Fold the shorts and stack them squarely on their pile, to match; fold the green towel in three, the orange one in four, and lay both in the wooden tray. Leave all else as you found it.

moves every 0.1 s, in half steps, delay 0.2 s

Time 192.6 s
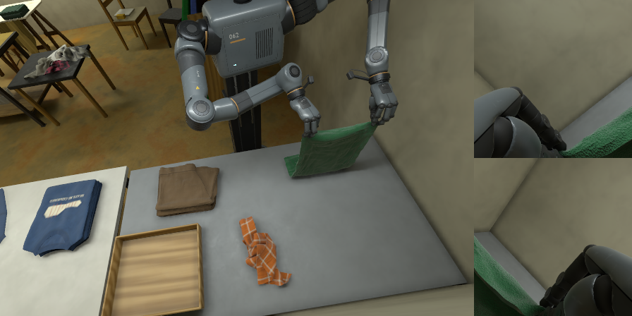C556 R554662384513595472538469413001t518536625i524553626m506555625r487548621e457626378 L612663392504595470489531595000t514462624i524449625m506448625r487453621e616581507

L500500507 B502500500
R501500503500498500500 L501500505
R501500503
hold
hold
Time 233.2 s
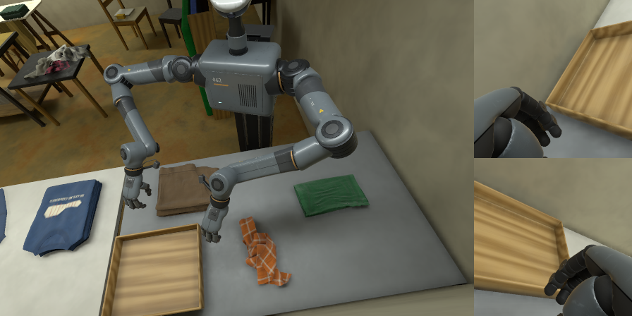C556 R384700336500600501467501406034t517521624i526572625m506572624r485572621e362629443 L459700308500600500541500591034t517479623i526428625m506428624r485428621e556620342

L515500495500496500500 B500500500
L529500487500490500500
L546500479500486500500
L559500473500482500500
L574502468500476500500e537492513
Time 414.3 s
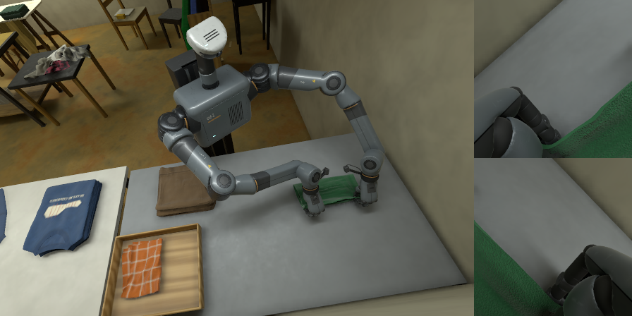C556 R563743341494599516534517407004t517531624i524552625m506551626r487548621e469671335 L612745350498599517488483598002t517467624i524449625m506448625r487452621e580648434

R498472508492500498500 L500470507492500498500
R498472508492500498500 L500470507492500498500
R498474508492500498500 L501472510491500499500
R498474508492500498500m500485492 L501472510491500499500
R498476511492500498500e502484497 L501474510491500499500
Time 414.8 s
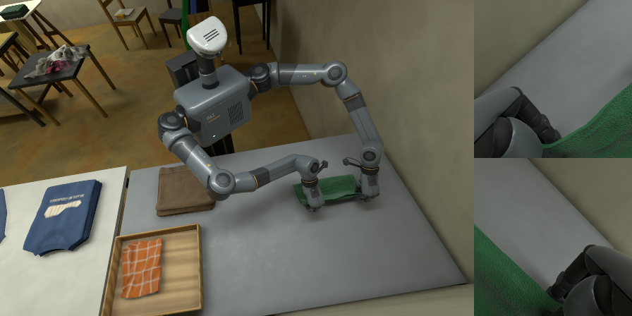C556 R562735342497600507534507406004t517532624i524553626m506551626r487548621e470669334 L612738351499600508488492599002t517467624i524449625m506448625r487452621e582643441

R498480508494500499500 L502476508492500498500
R497484505497500498500 L500482507494500499500
R498488503497498498500 L500484504
R498492503 L501490503498500499500
hold
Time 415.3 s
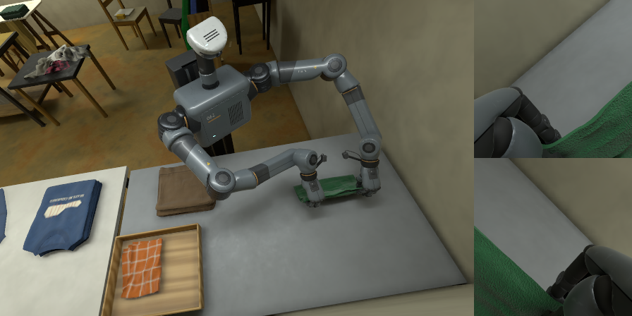C556 R562729344499600501534501406004t517532624i524553626m506552626r487548621e470666333 L611732353500600501488499599002t517467624i524449625m506448626r487452621e582641449

L502498501
hold
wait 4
R498494503 L501492503498500499500
R499488506 L500486504
R498480508 L499478509497500501500
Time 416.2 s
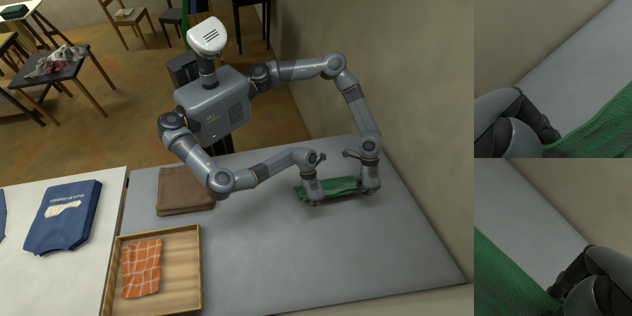C556 R562728345500600500535500406004t517532624i524553626m506552626r487548621e470665333 L611731354500600500488500599002t517467624i524449625m506448626r487452621e582640450

R497474512498500499500 L497472512497500501500
R496466514 L496464514496500500500
R495460516498500499500 L495458516496500500500
R496456514 L493456515496500500500
R497456512497500501500e507474500 L494456513496502500500
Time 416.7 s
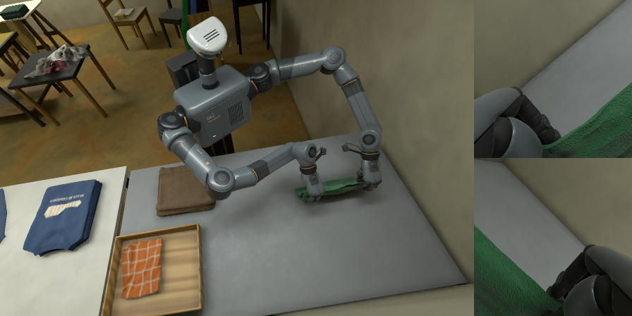C556 R561721348500600499535499406004t517532624i524553626m506552626r487548621e470663332 L611724357500600497488503599002t517467624i524449625m506448626r487452621e581637455

R498458511497500501500 L495456511496502500500
R498456508498500499500 L495454509496500500500
R497456505 L495456509496500500500
R498456503 L494456506
R498456503 L495454504497500501500
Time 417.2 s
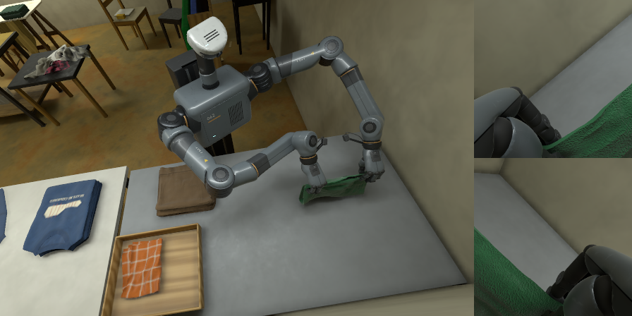C556 R561711350501600497535497406004t517532624i524553626m506552627r487548621e471658332 L610713359501600493488507599002t517466624i524449625m506448626r487452621e579632462

R496456502 L495456504
R496456502 L495456504
R497456501 L495454504498500499500
R497456501e503476499 L493454503
R495456501e501476498 L493456503497500501500
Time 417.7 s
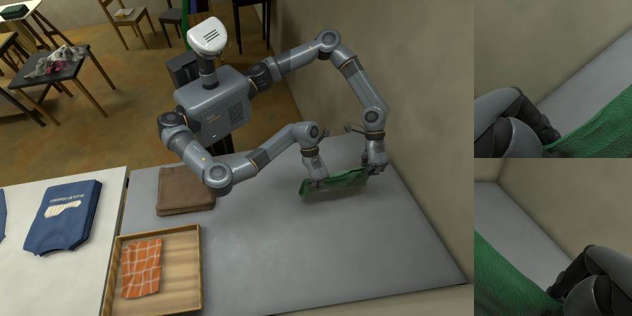C556 R560697351501600497535497406004t517532624i524553626m506552627r487548621e471654331 L608699361501600491488509599002t517466624i524448625m506448626r487452621e577628467

R495460501e499476497 L495462501
R497468501e498470499 L497468501e498496503
R498476499e500468500 L497476501e496492502
R498484499e497476498 L497482501
R498492499e498488499 L498490499
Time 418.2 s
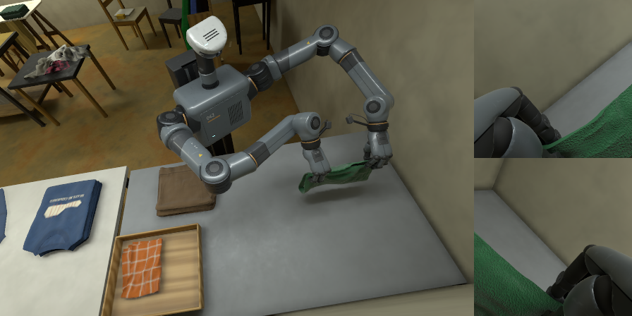C556 R559687351501600497535497406004t517532624i524553626m506552627r487548621e470647331 L607689361501599490488510599002t517466624i524448625m506447626r487452621e576625470

R500496500e498494499
R500500500
hold
hold
hold
